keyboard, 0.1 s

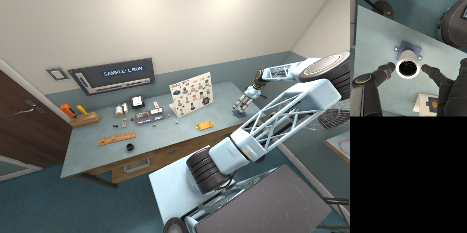R 604 724 702, 1 100 0, -80 1 -60, 68, tips 0 -47 176, 30 124 157, 0 44 178, -30 125 156. Base. Camera 858, 0 79 62, 100 0 0

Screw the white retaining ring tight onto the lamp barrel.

> q9 x3 thumb 0 3 0 middle 0 -2 0
